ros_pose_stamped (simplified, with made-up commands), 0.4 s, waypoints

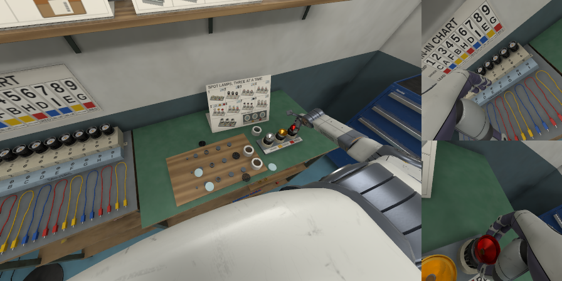R 440 -714 88, 1 -5 -100, 64 -77 5, 45, tips 15 16 124, 24 77 125, 6 76 125, -10 43 56, -22 42 51. L 412 470 401, 0 0 -100, -100 0 0, 96, tips 15 12 123, 21 -106 124, 4 -106 125, -13 -107 122, -28 -104 102. Base. Head -22 55. Camera 117 -27 746, 53 -21 -82, -37 -93 0
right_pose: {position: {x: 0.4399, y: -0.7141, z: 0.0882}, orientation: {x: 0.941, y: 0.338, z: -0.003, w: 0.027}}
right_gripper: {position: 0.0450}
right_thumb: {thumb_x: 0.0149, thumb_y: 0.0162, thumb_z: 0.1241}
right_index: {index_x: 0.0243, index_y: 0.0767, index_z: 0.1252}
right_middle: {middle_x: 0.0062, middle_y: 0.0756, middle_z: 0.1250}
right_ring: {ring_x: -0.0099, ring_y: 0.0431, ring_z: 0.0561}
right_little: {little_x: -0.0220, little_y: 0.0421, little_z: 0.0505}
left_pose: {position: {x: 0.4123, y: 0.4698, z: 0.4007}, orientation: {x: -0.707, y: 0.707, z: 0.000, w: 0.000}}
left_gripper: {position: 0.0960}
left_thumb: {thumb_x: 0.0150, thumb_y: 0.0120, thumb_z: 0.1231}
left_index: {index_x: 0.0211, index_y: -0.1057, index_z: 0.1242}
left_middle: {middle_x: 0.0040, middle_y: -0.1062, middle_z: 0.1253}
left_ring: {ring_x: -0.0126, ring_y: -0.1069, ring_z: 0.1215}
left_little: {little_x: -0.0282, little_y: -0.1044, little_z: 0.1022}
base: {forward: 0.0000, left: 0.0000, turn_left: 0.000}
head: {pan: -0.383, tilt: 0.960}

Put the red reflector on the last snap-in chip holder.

right_pose: {position: {x: 0.4398, y: -0.7140, z: 0.0893}, orientation: {x: 0.941, y: 0.338, z: -0.003, w: 0.027}}
right_gripper: {position: 0.0552}
right_thumb: {thumb_x: 0.0147, thumb_y: 0.0103, thumb_z: 0.1243}
right_index: {index_x: 0.0243, index_y: 0.0828, index_z: 0.1254}
right_middle: {middle_x: 0.0063, middle_y: 0.0816, middle_z: 0.1254}
right_ring: {ring_x: -0.0101, ring_y: 0.0428, ring_z: 0.0560}
right_little: {little_x: -0.0213, little_y: 0.0412, little_z: 0.0509}
left_pose: {position: {x: 0.4124, y: 0.4695, z: 0.4008}, orientation: {x: -0.707, y: 0.707, z: 0.000, w: 0.000}}
base: {forward: 0.0000, left: 0.0002, turn_left: 0.000}
head: {pan: -0.382, tilt: 0.959}
